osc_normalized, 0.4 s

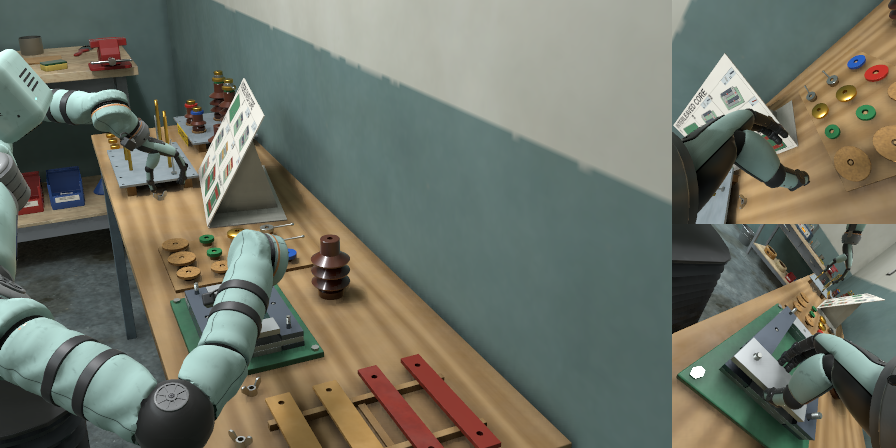R 479 -133 859, 1 3 -100, 1 100 3, 34, tips 13 15 104, 18 61 105, 3 62 105. L 453 364 951, 0 0 -100, -97 -25 0, 53, tips 13 -7 104, 17 -72 105, 3 -72 105. Base. Camera 250 -1147 1493, 34 85 -40, 93 -37 -2

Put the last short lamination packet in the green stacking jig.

[0.000, -0.001, -0.038, 0.000, 0.000, 0.000, 0.54, 0.000, 0.000, 0.000, 0.000, 0.000, 0.000, 0.000, 0.000, 0.000, 0.000, 0.000, 0.000, 0.000, 0.000, 0.000, -0.31, 0.000, 0.000, 0.000, 0.000, 0.000, 0.000, 0.000, 0.000, 0.000, 0.000, 0.000, 0.000]
